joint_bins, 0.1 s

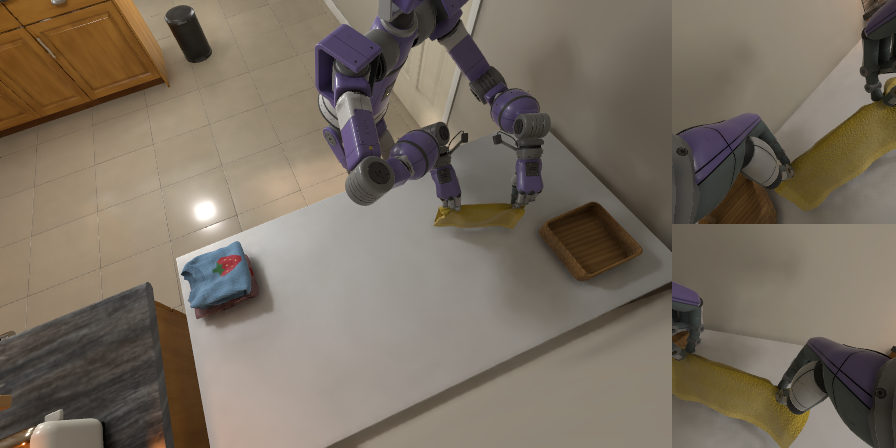R joints 101 47 -111 135 21 -106 147, 440 -180 947, 38 6 -92, 63 -75 21, 0, tips 14 40 123, 16 56 125, 6 45 63, -10 43 56. L joints 65 11 -43 88 41 -64 -5, 569 -69 949, 15 -15 -98, -62 76 -21, 0, tips 16 -40 123, 16 -56 124, 7 -45 62, -10 -43 56. Torso joints 468. Base. Camera 565 -756 1833, -37 30 -88, 75 66 -9

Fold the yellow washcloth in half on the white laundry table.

127 133 125 130 117 136 129 0 128 128 128 128 128 128 128 128 128 128 128 128 128 127 125 131 119 126 133 0 128 128 128 128 128 128 128 128 128 128 128 128 128 128 128 128
